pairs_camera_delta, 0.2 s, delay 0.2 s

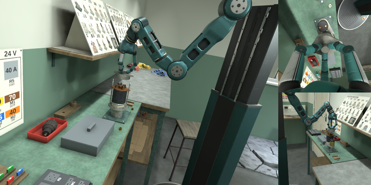R -79 -115 960, -18 93 31, 57 36 -74, 19, tips 0 -17 152, 17 10 151, -15 9 151. Base. Camera 462, 18 -94 -31

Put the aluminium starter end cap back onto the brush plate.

position x=-3 y=+8 z=-23 rotation rx=-0.5 ry=+0.8 rz=-0.1 grip=+1 thumb thumb_x=+0 thumb_y=+29 thumb_z=-19 index index_x=-35 index_y=-20 index_z=-28 middle middle_x=+33 middle_y=-19 middle_z=-27 | base forward=+0 left=+0 turn_left=+0.0
